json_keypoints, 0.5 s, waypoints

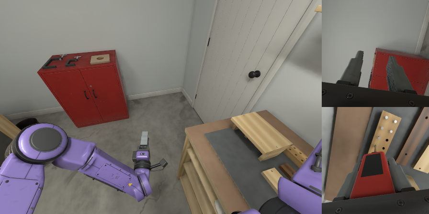R 183 -790 200, 0 0 -100, -51 86 0, 46. L 490 -45 127, 96 -26 2, 2 0 -100, 44. Base. Head -15 43. Camera 130 -23 656, 70 -19 -68, -27 -96 0
{"right": {"points": [183.2, -789.6, 320.3, 199.8, -818.5, 200.4, 166.3, -761.4, 200.2]}, "left": {"points": [374.0, -13.8, 124.7, 490.4, -45.5, 95.2, 489.0, -45.3, 159.5]}, "base": [0.0, 0.0, 0.000], "head": [-0.270, 0.750]}

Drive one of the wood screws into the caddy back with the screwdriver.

{"right": {"points": [183.3, -788.7, 312.5, 197.5, -813.5, 192.6, 168.9, -764.9, 192.5]}, "left": {"points": [373.9, -13.6, 124.8, 490.3, -45.3, 95.4, 488.9, -45.1, 159.6]}, "base": [-0.1, 0.0, 0.000]}
